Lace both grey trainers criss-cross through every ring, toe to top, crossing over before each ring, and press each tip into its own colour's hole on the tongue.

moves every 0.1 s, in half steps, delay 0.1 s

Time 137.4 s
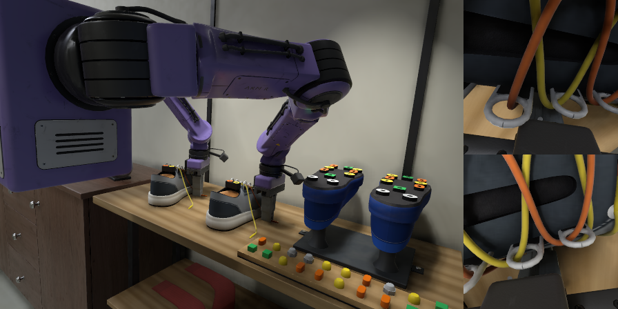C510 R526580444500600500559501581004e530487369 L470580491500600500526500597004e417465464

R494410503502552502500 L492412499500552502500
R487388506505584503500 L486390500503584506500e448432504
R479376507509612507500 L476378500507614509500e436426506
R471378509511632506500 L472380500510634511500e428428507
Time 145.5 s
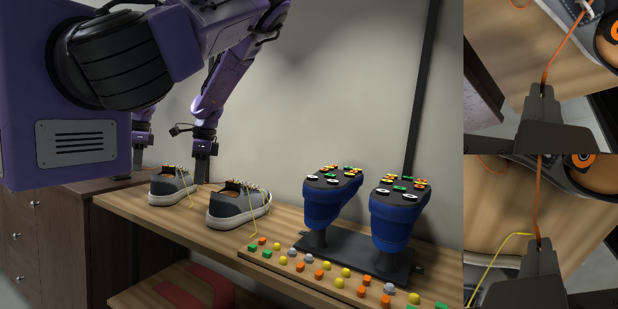C510 R471561449492600499520500402004e507458389 L417561478493600496552500414004e356452478

R424542405500398502500e512520502 L460542387498398502500e537462480
R436546417500412500500e506524509 L468546400498412500500e550472486
R456552438498428500500 L478550426498426500500e558486495
R495560481496444503500 L501560480496442501500e555516514
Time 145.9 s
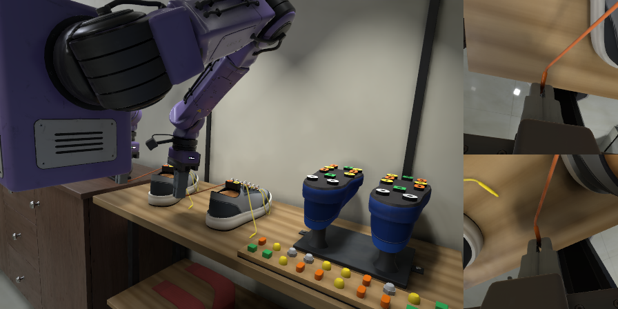C510 R461568436494600495566501425004e509461390 L412568462496600493587500451004e364447476

R529568518495458505500 L520568525494456501500e545546531
R554568544493470505500 L535568557492468501500
R560560549493478505500 L537560567492478503500
R544540536 L526540551
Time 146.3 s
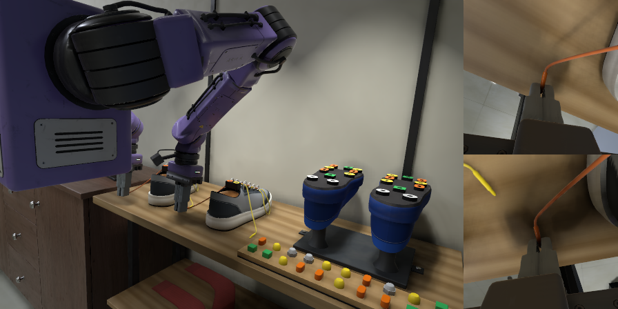C510 R467578440492599490580500439004e511473392 L416578467496599488595500470004e370455481

R525520518498494502514 L515520528498494500514
hold
hold
hold
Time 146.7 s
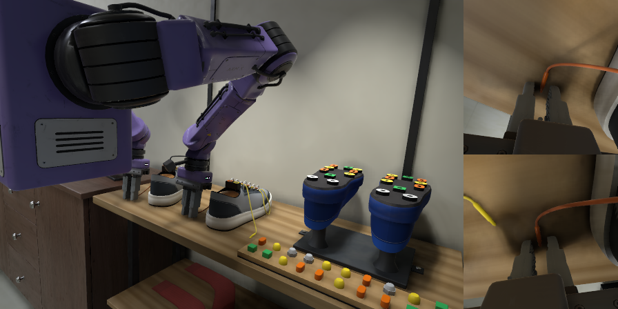C510 R470581442491599489581500442018e512476393 L417581471496599487596500473018e371458483

R500500502498500500500 L500500500496500501500
R503498506485500510500 L501498504483500505500
R503496508469500521500e501550508 L503496508463500512500
R506494513447500537500e489586520 L504496514438500520500
